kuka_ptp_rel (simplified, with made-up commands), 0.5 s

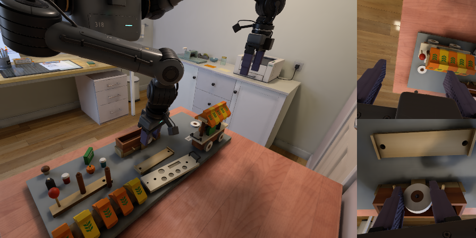R joints 77 23 -96 81 -84 6 -38, 442 -113 92, -29 5 -96, 9 -99 -8, 41. L joints 120 22 -129 72 -74 34 135, 603 237 330, 0 0 -100, 0 -100 0, 94. Torso joints 624. Base. Camera 839 -454 486, -54 67 -51, 74 66 9

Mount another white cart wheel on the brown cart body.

R: PTP_REL {A1 6.76, A2 -7.66, A3 -18.95, A4 -15.88, A5 0.10, A6 22.62, A7 -5.75}
R: GRIP(31.4)
L: PTP_REL {A1 -0.09, A2 0.02, A3 0.04, A4 0.06, A5 0.08, A6 -0.08, A7 0.09}
